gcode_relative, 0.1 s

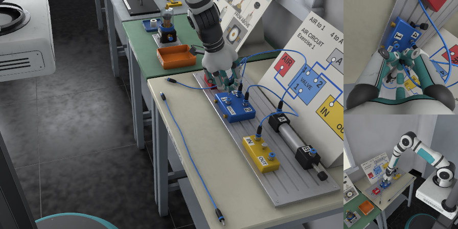R 647 78 112, 37 -7 -93, 85 -38 36, 8, tips 0 -11 144, 10 -4 143, 10 9 143, -8 9 144, -10 -3 143. Base. Camera 206 -770 771, 22 74 -64, 96 -29 0

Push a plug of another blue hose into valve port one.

G91 G1 X0.4 Y1.0 Z-5.4 A0.0 B0.0 C0.0 S8.8
